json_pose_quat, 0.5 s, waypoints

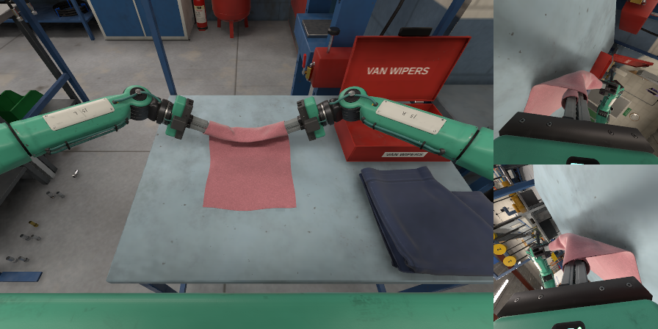R 629 -97 95, -1 90 -45, -28 -43 -86, 2. L 634 104 96, 0 -89 -45, 26 -43 86, 2. Base. Head 0 52. Camera 131 0 571, 61 0 -79, 0 -100 0
{"right": {"position": [0.629, -0.097, 0.095], "rotation": [0.521, -0.842, 0.117, 0.076], "gripper": 0.002}, "left": {"position": [0.634, 0.104, 0.096], "rotation": [0.520, 0.844, 0.115, -0.068], "gripper": 0.002}, "base": [0.000, 0.000, 0.000], "head": [-0.001, 0.908]}

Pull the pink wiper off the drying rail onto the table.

{"right": {"position": [0.679, -0.097, 0.047], "rotation": [0.494, -0.860, 0.113, 0.066], "gripper": 0.000}, "left": {"position": [0.684, 0.103, 0.049], "rotation": [0.491, 0.861, 0.113, -0.062], "gripper": 0.000}}
